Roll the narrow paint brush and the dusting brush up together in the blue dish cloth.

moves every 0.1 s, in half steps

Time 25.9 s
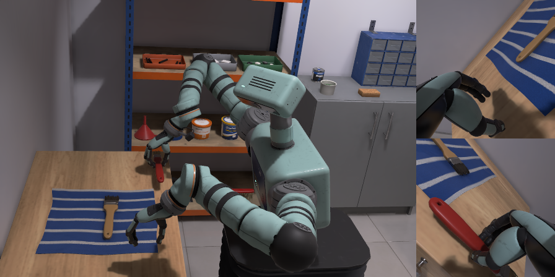C526 R477699607508600501402508484017t513524604i518554605m503554605e509639683 L480690498498600500599502512043t513489605i518433606m504433605e554646445

R496482489
hold
hold
hold
R496490489
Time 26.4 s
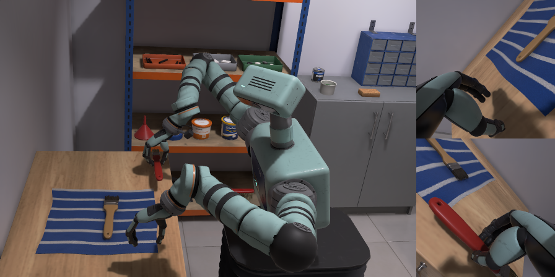C526 R476697606508600501402508484017t513524604i518554605m503554605e508638682 L480690498498600500599502512043t513489605i518433606m504433605e554646445

R491484474
R482484453
R475484437499502502500
R468484423e455482423
R465486414
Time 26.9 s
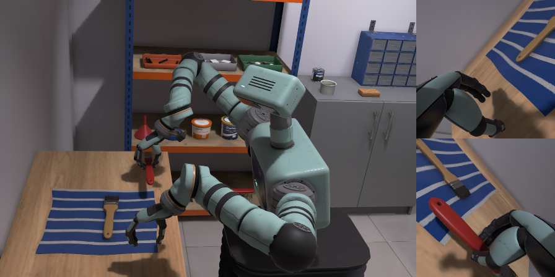C526 R470693591508600501401508485017t513524604i518554605m503554605e499634668 L479690498498600500599502512043t513489605i518433606m504433605e554647445

R465490411499502502500
R464494410497502503500
R464496410499502504500
R464500410
R462504411497502503500
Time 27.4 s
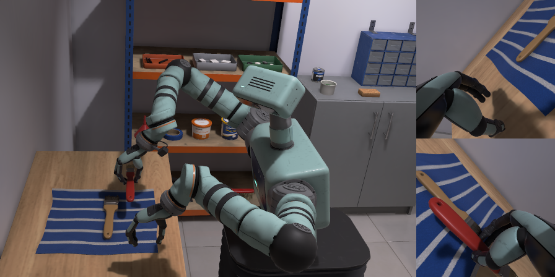C526 R459692566507600502401507487017t513524604i518554605m503554605e489634642 L480690498498600500599502512043t513489605i518433606m504433605e554647445

R462508411
R467512421
R473516436499500504500
R481518458
R490520478
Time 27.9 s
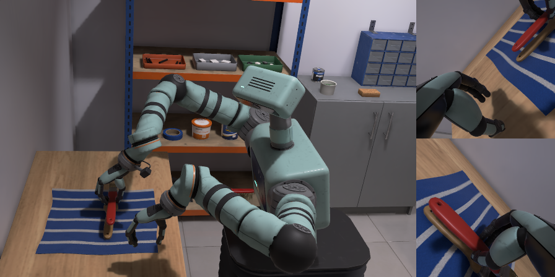C526 R450697546505600501401506488017t513524604i518554605m503554605e486639621 L480690498498600500599502512043t513489605i518433606m504433605e554647445

R496522492
R500520500
R502514504499500502500
R503508503
R502504501
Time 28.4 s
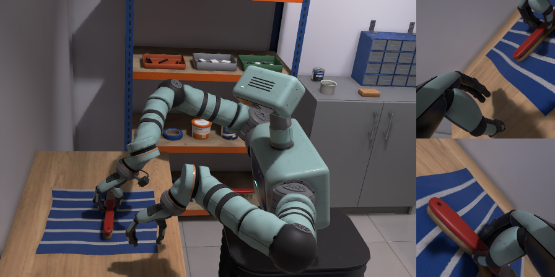C526 R449702544505600501401505488017t513524604i518554605m503554605e485642620 L480690498498600500599502512043t513489605i518433606m504433605e554647445

Rt501507498i500495499
Rt500503500i500498500m500499500
Rt500499500i500501500m500501500
R502498504t500499500i500501500m500502500
Rt500498500i500502500m500502500
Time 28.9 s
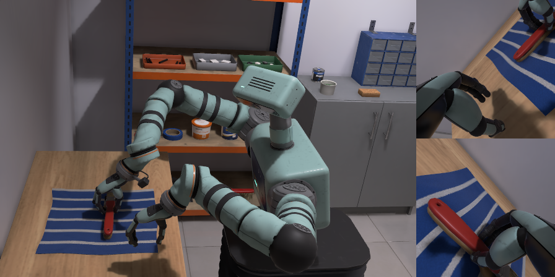C526 R449703544505600501401505488020t513523604i518555605m503556605e484643620 L480690498498600500599502512043t513489605i518433606m504433605e554647445

Rt500498500i500503500m500503500
Rt500494500i500506500m500506500
Rt500490500i500510500m500510500
hold
hold
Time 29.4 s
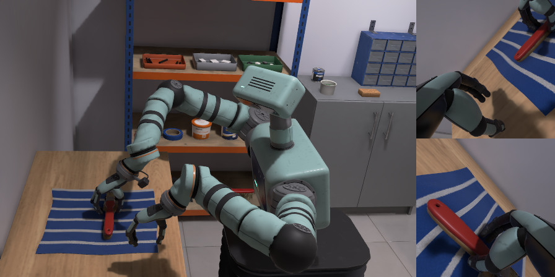C526 R449703544505600501401505488038t513514604i518565605m503565605e484643620 L480690498498600500599502512043t513489605i518433606m504433605e554647445

hold
Ri500501500
hold
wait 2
R502494501
R502490501
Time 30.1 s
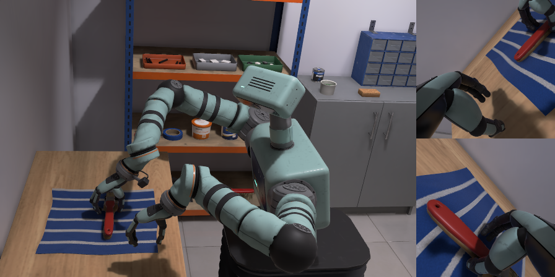C526 R449702544505600501401505488042t513512604i518567605m503567605e485643620 L480690498498600500599502512043t513489605i518433606m504433605e554647445

R503484503
R506474508
R521462531499502502500
R538454558499502504500 L502500510
R549464575499500504500 L501514540
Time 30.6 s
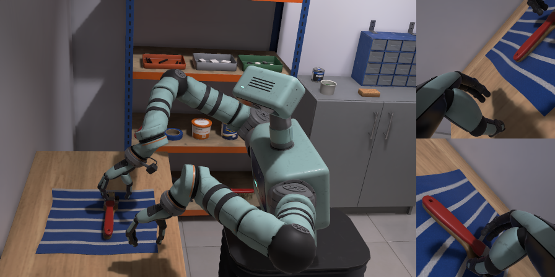C526 R454694552502600500401502488042t513512604i518567605m503567605e486636627 L480691499498600500599502512043t513489605i518433606m504433605e554647445

R554482585499500504500 L498528571
R555498587500500503500e510492579 L495536584
R554508585502500504500e512496573 L496536580
R551514576 L500520550
R544518563502500501500 L504504517
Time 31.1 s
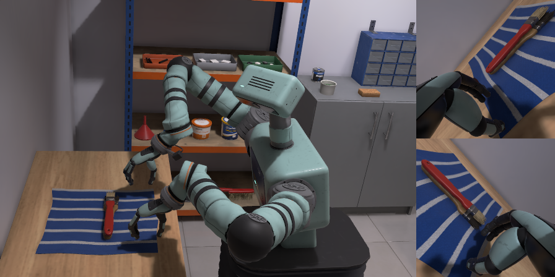C526 R468696574498600499401498488042t513512604i518567605m503567605e491632648 L479699517498600500599502512043t513489605i518433606m504433605e535648451

R532522543502500501500
R519522524
R508514512
R503504505500500500500
hold
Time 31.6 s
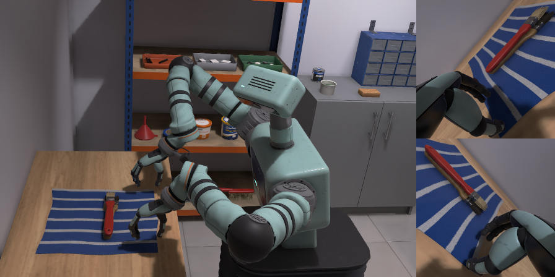C526 R472700579497600499401497488042t513512604i518567605m503567605e492634653 L479700516498600500599502512043t513489605i518433606m504433605e535648452

R502496501
hold
hold
R503520503 L506520502
R503542503 L507542504e489514501
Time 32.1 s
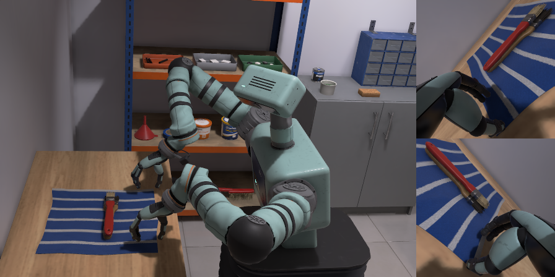C526 R472703579497600500401497488042t513512604i518567605m503567605e491635653 L480703517498600500599502512043t513489605i518433606m504433605e534649451

R503538503 L505536504
R502522501 L503520503
R502508501 L504508501
hold
Lt500501500
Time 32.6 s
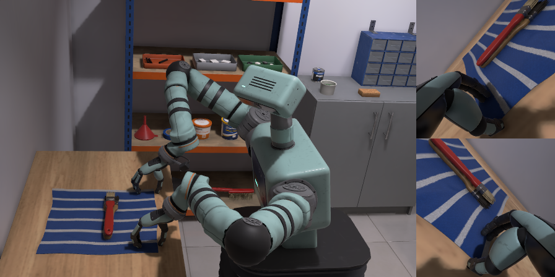C526 R472707579498600499401498488042t512513604i518567605m503567605e489638652 L480707517498600500599502512041t513487604i518433606m504433605e533650452

Rt500502500i500497500m501498500 Lt500498500i500503500m500503500
Rt500505500i500495500m501495500 Lt500495500i500505500m500505500
Ri500495500 Lt500495500i500505500m500505500
Ri500495500m500496500 Li500506500m500505500
Ri500495500m500496500 Li500506500m500505500
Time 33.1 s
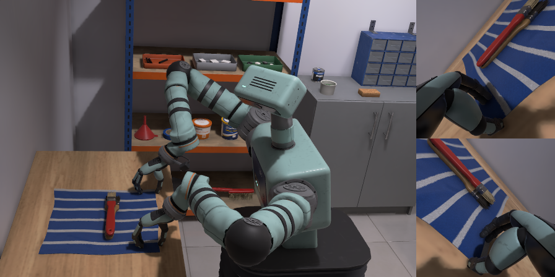C526 R472707579498600499401498488036t512513604i518561605m504562605e489638652 L480707517498600500599502512034t513486604i518439606m504438605e533650452

Ri500495500m500496500 Lt500495500i500506500m500505500
Rt501500500i500495500m500496500 Li500506500m500505500
Ri500495500m500496500 Li500507500m500505500
Ri500495500m500496500 Lt500494500i500507500m500505500
Ri500495500m500496500 Lt500494500i500507500m500505500
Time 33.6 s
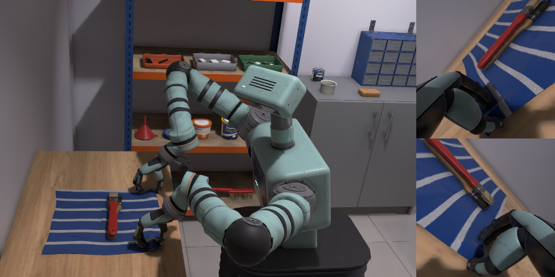C526 R472707579498600499401498488031t512512604i518555606m504556605e489638652 L480707517498600500599502512024t513484605i518448606m504446605e533650452

Ri500494500m500496501 Lt500494500i500507499m500505500
Ri500494500m500496501 Lt500493500i500508499m500505500
Ri500494499m500495500 Lt500493500i500507500m500505500
Ri500493500m500495500 Lt500492500i500506500m500506500
Ri500494500m500495500 Lt500491499i500506499m500506500
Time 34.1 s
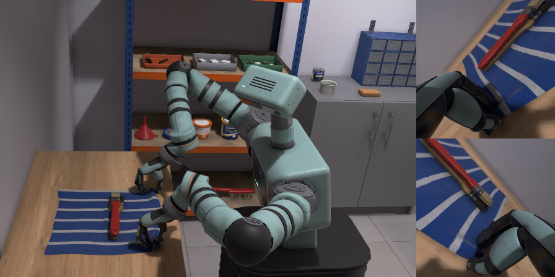C526 R472707579497600499401497488023t513512604i518547606m504549605e489638652 L480707517498600500599502512013t512481606i518457606m504454606e533650452

Ri500494500m500495500 Lt500489499i500506498m500506499
Ri500498499m500495500 Lt500489499m500506500
Rm500495500 Lm500506499
Rm500495500 Lt500490499m500504500
Rm500496500 Lt500490499
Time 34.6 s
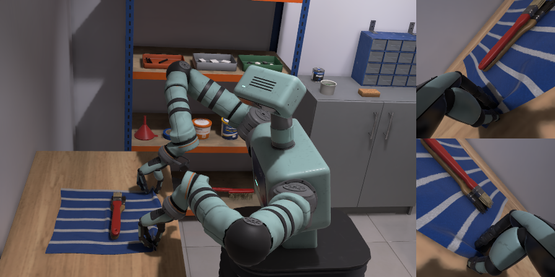C526 R472707579497600499401497488015t513513604i518541605m504542605e489638652 L480707517498600500599502512000t512473606i518461605m504461606e533650452

Rm500496500 Lt500490499
Rt500508500i500496499m499500500 Lt501485496i499505498m500504498
Rt501518497i499489495m500497498 Lt503475490i498512494m501508495
Rt502528493i498483491m500494496 Lt504467484i497518490m501511493
Rt503530491i497485491m501492496 Lm502510494
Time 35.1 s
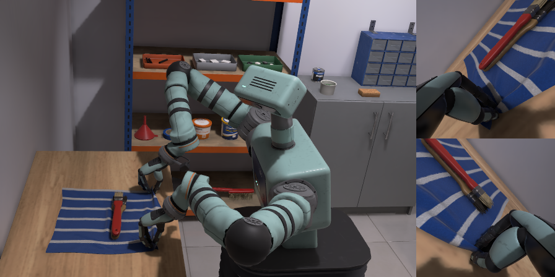C526 R472707579498600499401498488000t513522603i517534602m503536602e489638652 L480707517498600500599502512000t512471606i518460605m503462605e533650452

Rm501493498
R499502502 L498502499
R496494502501500496500t502525491m501495498 L494494498500500494500
R490482499503500487500t502526490 L490482499502500486500
R484470500504500480500 L484472500503500481500t504469485
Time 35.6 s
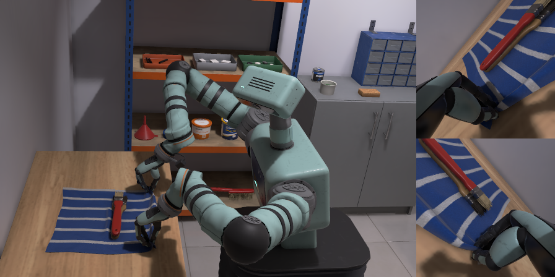C526 R470705579505600501401505488000t513525603i518536603m504534603e489637653 L478705517505600501599495512000t512471606i518460605m503462605e533649452

R483468499502500478500i497486492 L483468499502500478500
R490478499500500487500 L492476501502500486500
Rt503525490 L499490502
hold
L502498501
hold
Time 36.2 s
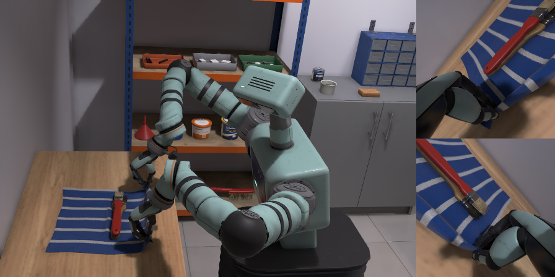C526 R468702578513599501402513488000t512526604i518536603m504534603e490637654 L476701516514599502598486512000t512471606i518460605m503462605e531647454

hold
hold
R488488498502500488500 L488488498501498490500
R471478497502498478500 L473480495504498480500
R453476494502498476500 L453476494505500475500
R440480494503500474500 L438478493503500474500
